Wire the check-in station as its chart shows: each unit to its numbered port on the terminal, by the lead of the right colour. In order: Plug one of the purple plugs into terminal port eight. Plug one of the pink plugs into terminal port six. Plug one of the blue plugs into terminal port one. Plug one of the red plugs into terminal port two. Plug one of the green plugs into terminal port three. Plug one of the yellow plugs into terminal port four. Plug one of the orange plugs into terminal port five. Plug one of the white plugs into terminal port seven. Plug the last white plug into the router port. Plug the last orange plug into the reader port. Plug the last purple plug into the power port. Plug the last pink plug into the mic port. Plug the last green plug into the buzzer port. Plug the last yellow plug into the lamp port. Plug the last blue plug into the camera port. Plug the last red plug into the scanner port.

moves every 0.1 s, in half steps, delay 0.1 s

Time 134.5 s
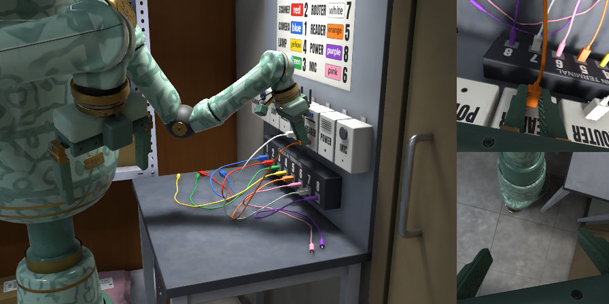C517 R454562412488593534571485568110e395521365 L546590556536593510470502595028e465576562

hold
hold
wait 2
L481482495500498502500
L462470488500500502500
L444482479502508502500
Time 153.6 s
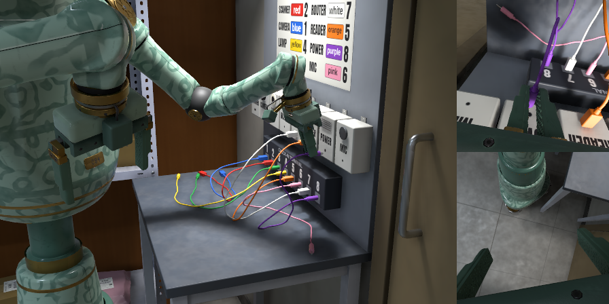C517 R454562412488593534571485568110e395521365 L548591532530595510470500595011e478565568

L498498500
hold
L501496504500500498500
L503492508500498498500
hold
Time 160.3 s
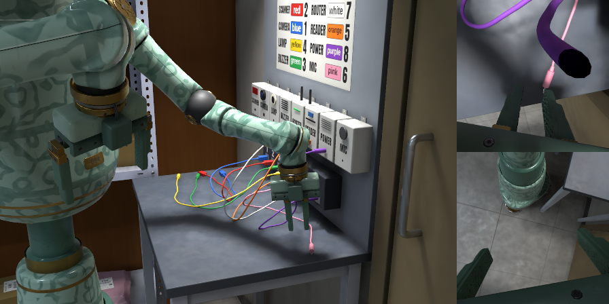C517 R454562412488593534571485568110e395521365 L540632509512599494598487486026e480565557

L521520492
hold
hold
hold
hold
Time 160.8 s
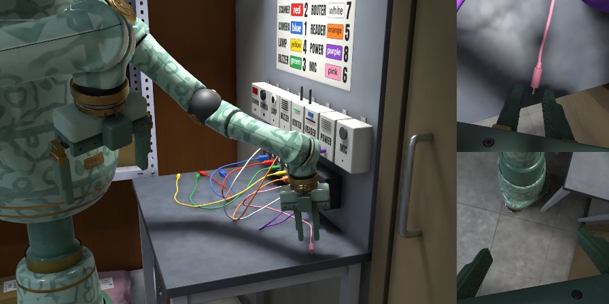C517 R454562412488593534571485568110e395521365 L544636508512599494597487482026e481564554

hold
L505514505
L508528511
L508532513
L506526511
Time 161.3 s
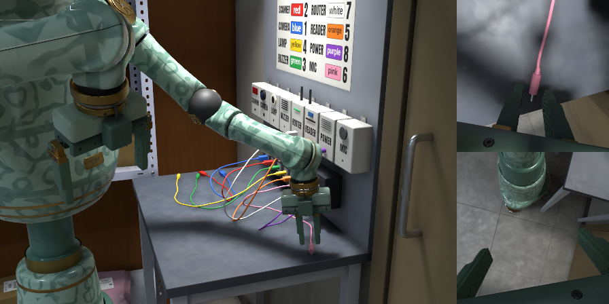C517 R454562412488593534571485568110e395521365 L545641509512599494597487482026e482564552

L503514508
hold
hold
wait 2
L500504500
L500506500
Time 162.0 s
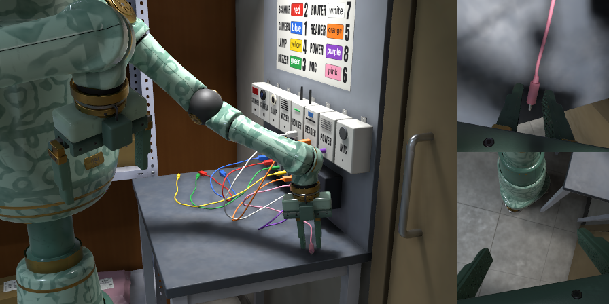C517 R454562412488593534571485568110e395521365 L546643510513599494597487482026e482564551

L500506500
L500506502
L500508502
L500508502
L500500500
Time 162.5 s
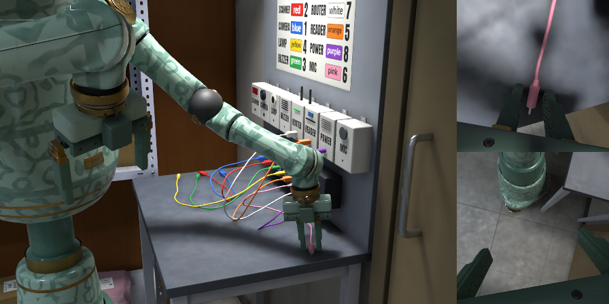C517 R454562412488593534571485568110e395520365 L546644510513599494597487482026e482563549

hold
hold
hold
hold
hold
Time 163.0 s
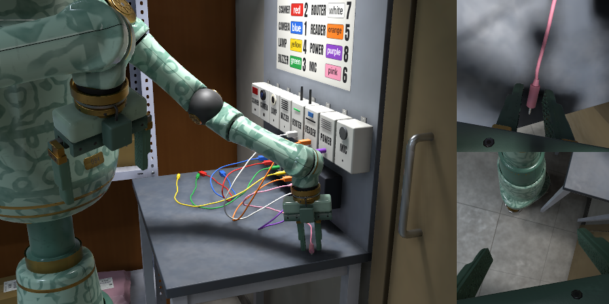C517 R454562412488593534571485568110e395521365 L546644510512599494597487482026e482564549

L500500502500500500474
L502502502
L502502502
hold
hold
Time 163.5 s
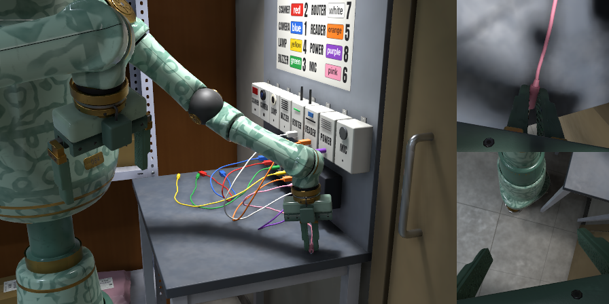C517 R454562412488593534571485568110e395521365 L546644510512599495597487482011e482563549

L485496496
L468492491
L458494489
L460498488
L470504491
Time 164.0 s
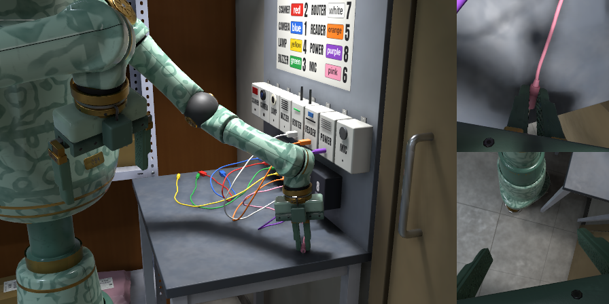C517 R454562412488593534571485568110e395521365 L539643508513599494597486482011e478568555

L483504495500500500514
L491504497
hold
hold
L500498500498500500500
L500490500492496501500
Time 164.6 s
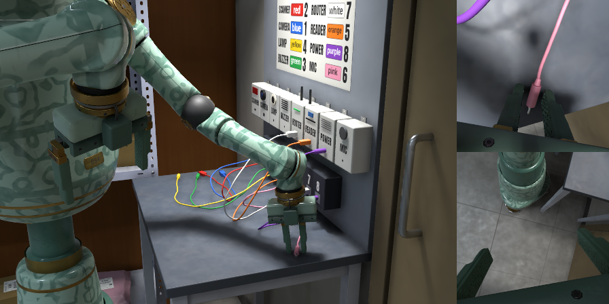C517 R454562412488593534571485568110e395521365 L537644507513599494597486482025e477569556

L500482500484492501500
L498480500476488500500
L496482501469486499500
L498484500469486497500
L498486500469486497500
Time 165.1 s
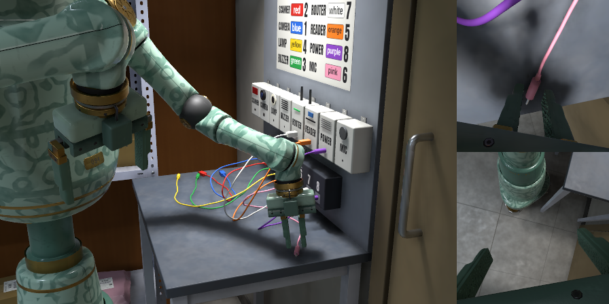C517 R454562412488593534571485568110e395521365 L537640508514596477599484494025e473570565

L496490499475490498500
L498492498482492499500
hold
L500498500
hold
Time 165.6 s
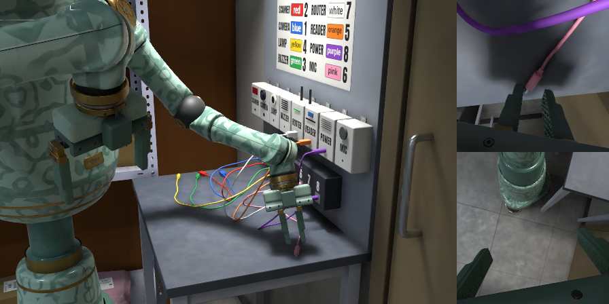C517 R454562412488593534571485568110e395521365 L537638507518591463598482504025e470571570

hold
L502506502499500506507
L505514503500500510500
L507518503
L504520501
L500514500
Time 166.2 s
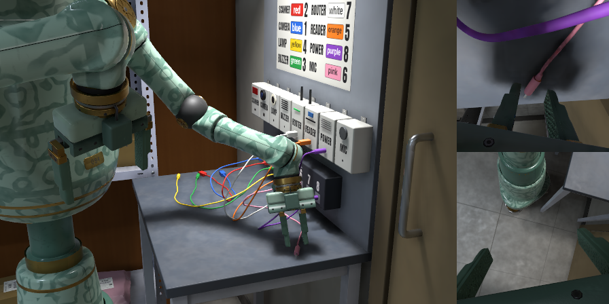C517 R454562412488593534571485568110e395521365 L538641508514592463599487504032e472571567

hold
hold
hold
L500500502
L500502502
L500506500
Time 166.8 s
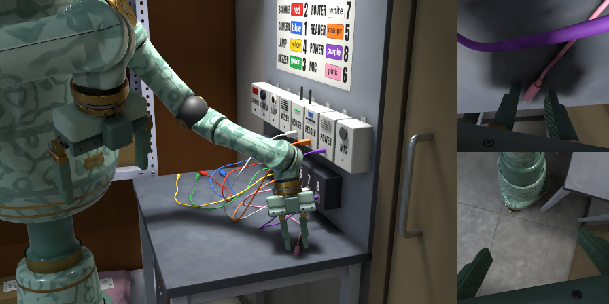C517 R454562412488593534571485568110e395521365 L538642508514592463599487504032e472571566

L500506500
L500506500
L500500500
hold
hold
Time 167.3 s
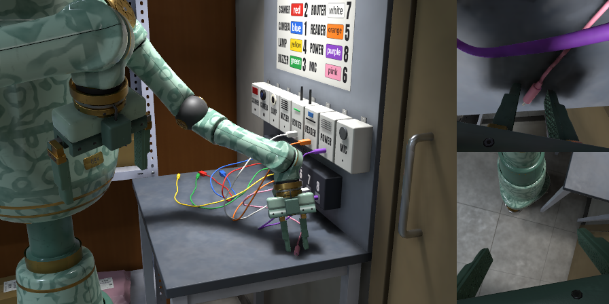C517 R454562412488593534571485568110e395521365 L538643508514592463599487504032e472571566

hold
hold
hold
L502502500500500500468
hold
L502502500
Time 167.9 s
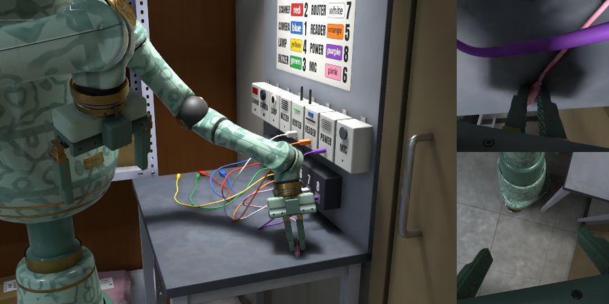C517 R454562412488593534571485568110e395521365 L538643508514592463599487504010e472571566

hold
hold
L496474499500498500500
L493446497500494500500
L494428491500486500500
L493422481500474502500
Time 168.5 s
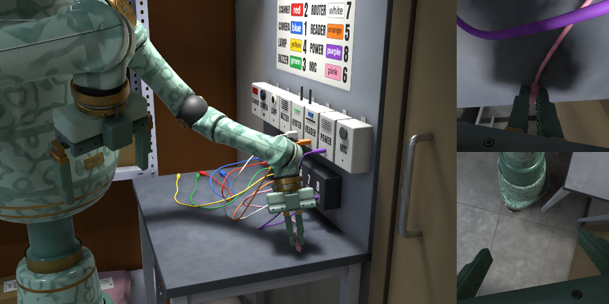C517 R454562412488593534571485568110e395521365 L537636507515592464599487507010e471570570

L493408469501460504500
L494402464501450504500
L493418473501444504500
L490444486501442504500
L487464494499442504500
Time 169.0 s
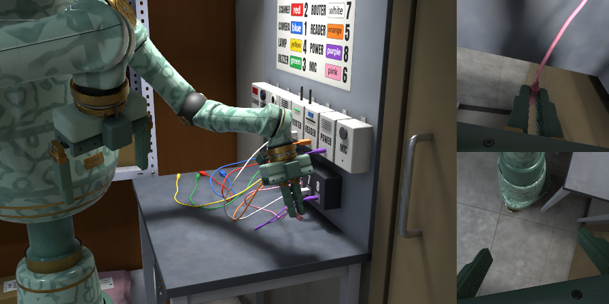C517 R454562412488593534571485568110e395521365 L535615501525593472588490546010e472570569

L488474500499442504500e486518476
L487480504499444504500e483518472
L485482505499444504500
L487482506498444502500
L489482508498442502500
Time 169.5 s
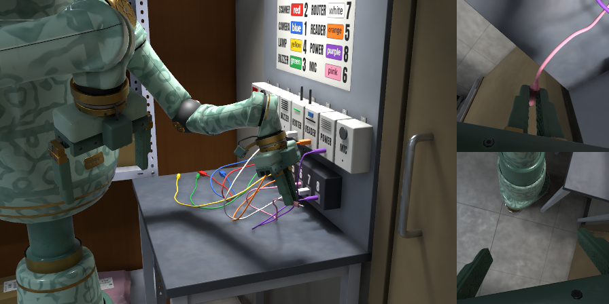C517 R454562412488593534571485568110e395520365 L532608501532593485554495584010e468574563

L493482509499442504500
L499478508499442504500
L516464512498444502500
L533450517498444502500
L556438521498444502500
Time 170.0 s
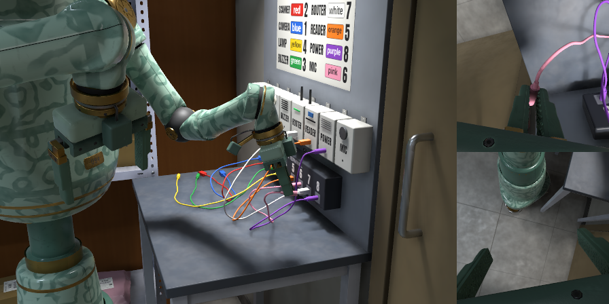C517 R454562412488593534571485568110e395520365 L533601504533595500506498600010e468576550

L573436522498448500500
L570448521498462500500
L558468519498476500500
L549486516
L545498515500496498500
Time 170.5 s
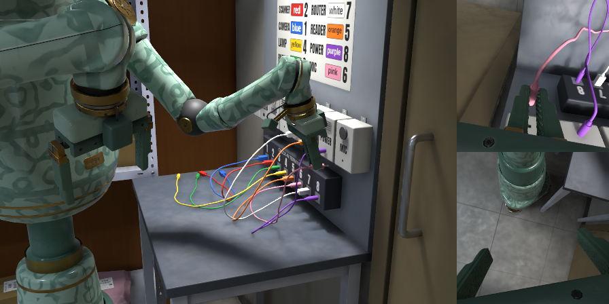C517 R454562412488593534571485568110e395520365 L549590509529595509471500596010e479566541

L528500512
L511500504
hold
hold
hold
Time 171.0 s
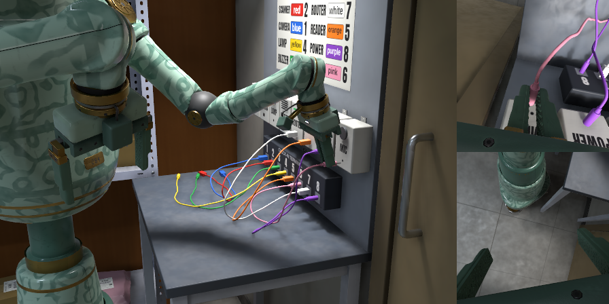C517 R454562412488593534571485568110e395520365 L554590511529595510470500595010e481564542

hold
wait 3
L501500508
L502500514498498498500
L504500513
L505500507
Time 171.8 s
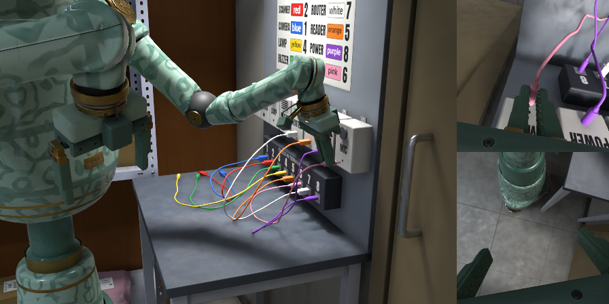C517 R454562412488593534571485568110e395520365 L555590513530595509469501595010e481564544

L505498503
L502498502
hold
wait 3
L502500500
L504500501
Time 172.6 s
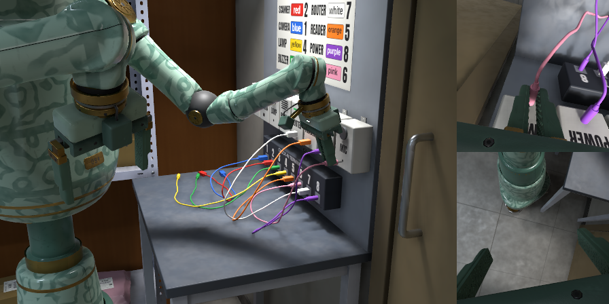C517 R454562412488593534571485568110e395520365 L555590514530595509469501595010e481564544

L509498503
L511498504
L515498506
L519500507
L504502501500500500500
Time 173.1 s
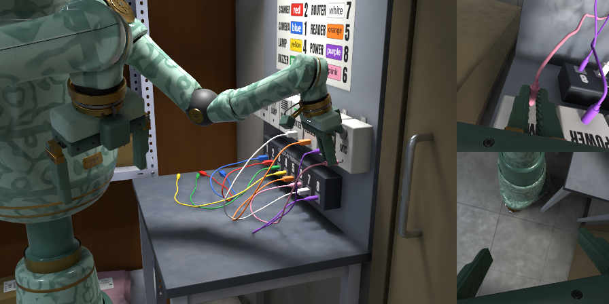C517 R453562412488593534571484568110e395520365 L556590513528596509470500595010e482563543

L504500501500500498500
hold
L503498504
hold
hold
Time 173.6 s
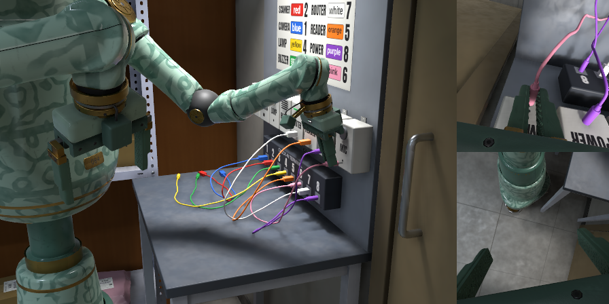C517 R454562412488593534571485568110e395520365 L556591513528596508470501595010e482563544

L496496501
L489496496
L486498490502500498500
L488498486
L492498489502502500500
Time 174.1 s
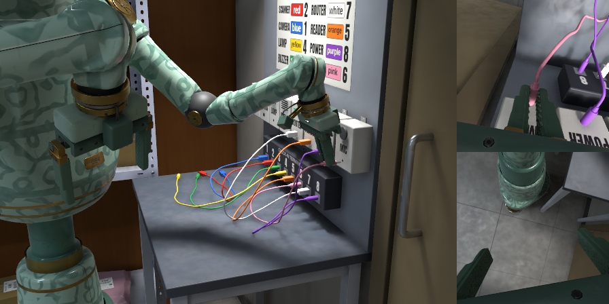C517 R454562412488593534571485568110e395520365 L554590512530595509470501595010e480565542

L497498496
hold
hold
hold
hold
hold
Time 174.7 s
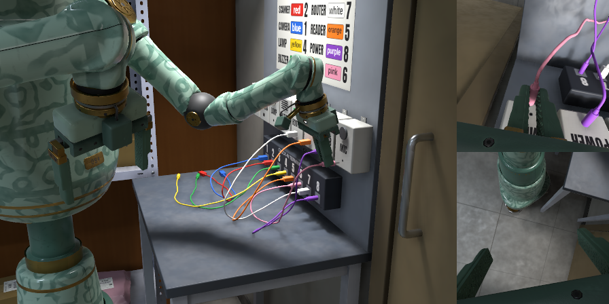C517 R454562412488593534571485568110e395520365 L553590511530595509470500596010e480565542

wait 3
L501498508500498498500
L502498514
L506500513
L508500509498500500500
hold
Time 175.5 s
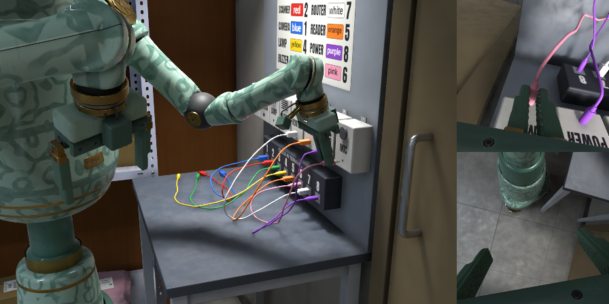C517 R454562412488593534571485568110e395520365 L554590513530595509470501595010e480565543

hold
L500498500
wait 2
L502500500
L506502501
L509500503
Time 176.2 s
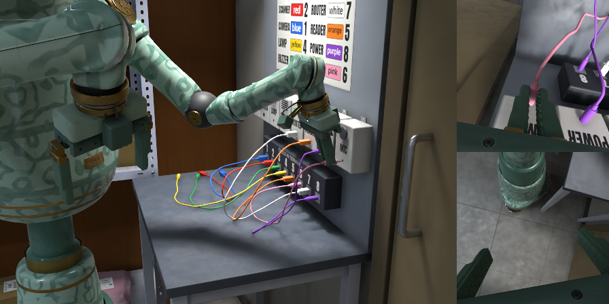C517 R454562412488593534571485568110e395520365 L555590513530595509470501595010e481564544

L509500503
L513498504
L517498505
L521498507
L504502501500500500500
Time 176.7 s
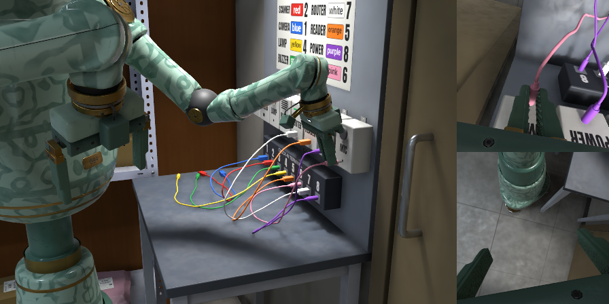C517 R453562412488593534571484568110e395520365 L556590513528596508470500595010e482562543

L504502501501500496500
hold
hold
L505496503500500498500
hold
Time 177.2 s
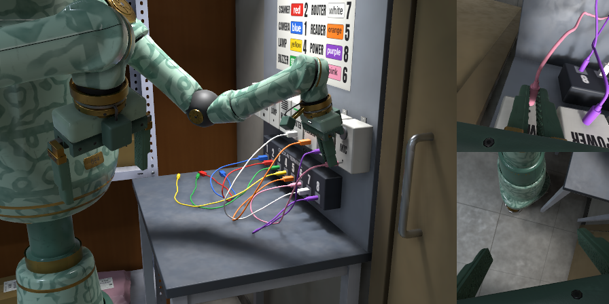C517 R454562412488593534571485568110e395520365 L556591513529595509470500595010e482563543

L503496504
L498496500
L489496498
L486496490502500498500
L486496488
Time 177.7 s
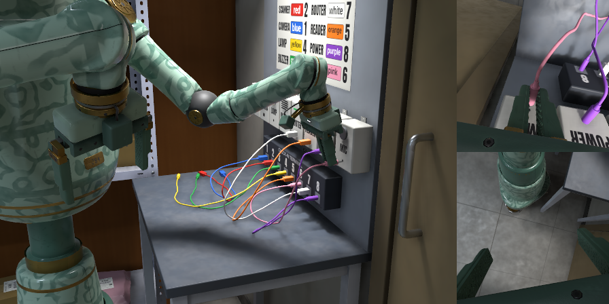C517 R454562412488593534571485568110e395520365 L555590513529595509470501595010e480565543

L492496491502500500500
hold
hold
hold
L503498506
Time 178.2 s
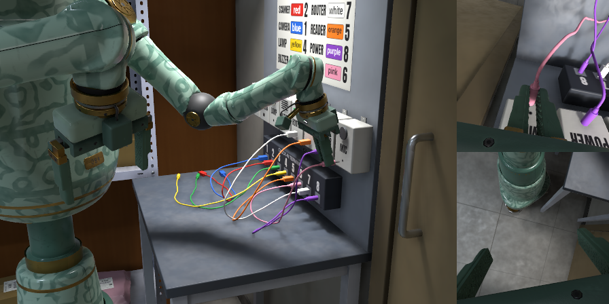C517 R454562412488593534571485568110e395520365 L553590511530595510470500595010e480565542

L508498509
L510500513
L509500515
L506498509
hold
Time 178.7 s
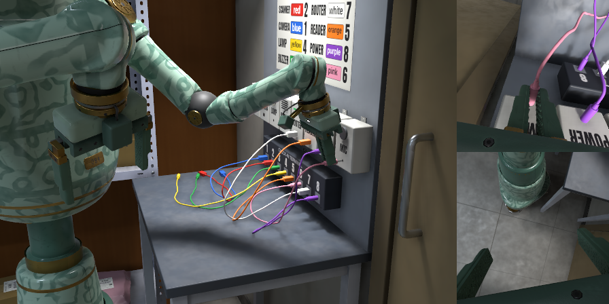C517 R454562412488593534571485568110e395520365 L555590514530595510470500595010e481564543

L500498500500500500500
hold
hold
L500500502
L502500502
L505500503
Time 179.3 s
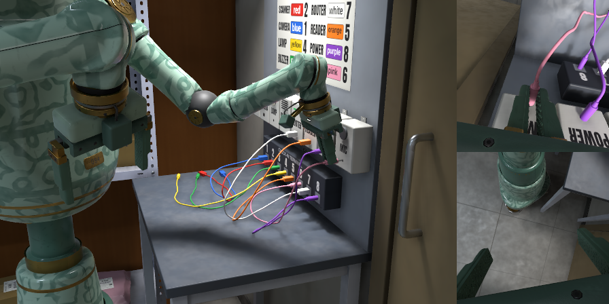C517 R454562412488593534571485568110e395520365 L556590514530595509470500595010e481564543

hold
hold
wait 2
L503498506
hold
hold
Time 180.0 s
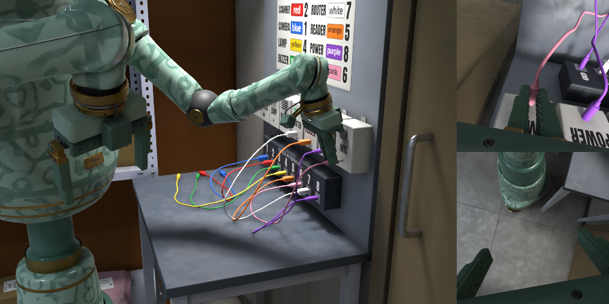C517 R454562412488593534571485568110e395520365 L556590514529595509470500595010e482563543

hold
L503498506
hold
L505498505
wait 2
L503500506
L503500506500500498500
L505500503
